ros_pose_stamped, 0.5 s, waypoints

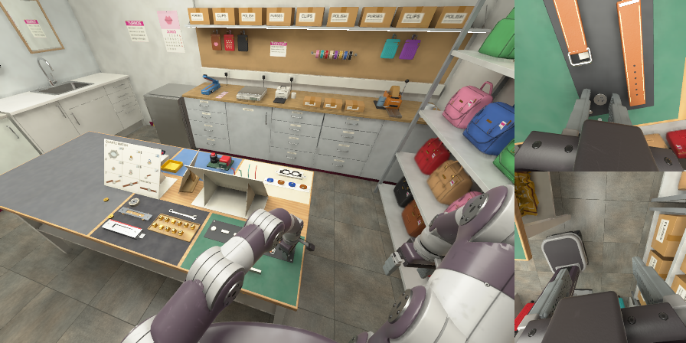R 323 -434 253, 0 0 -100, 0 -100 0, 94. L 478 -102 16, 0 0 -100, 81 -59 0, 30. Base. Camera 28 3 875, 77 6 -64, 7 -100 0
right_pose: {position: {x: 0.3226, y: -0.4335, z: 0.2527}, orientation: {x: -1.000, y: 0.000, z: 0.001, w: 0.001}}
right_gripper: {position: 0.0940}
left_pose: {position: {x: 0.4780, y: -0.1022, z: 0.0158}, orientation: {x: -0.892, y: -0.452, z: 0.002, w: 0.002}}
left_gripper: {position: 0.0304}
base: {forward: 0.0000, left: 0.0000, turn_left: 0.000}

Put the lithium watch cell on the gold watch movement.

right_pose: {position: {x: 0.3226, y: -0.4335, z: 0.2527}, orientation: {x: -1.000, y: 0.000, z: 0.002, w: 0.001}}
left_pose: {position: {x: 0.4780, y: -0.1021, z: 0.0159}, orientation: {x: -0.892, y: -0.452, z: 0.003, w: 0.001}}
left_gripper: {position: 0.0154}
base: {forward: 0.0000, left: -0.0001, turn_left: 0.000}
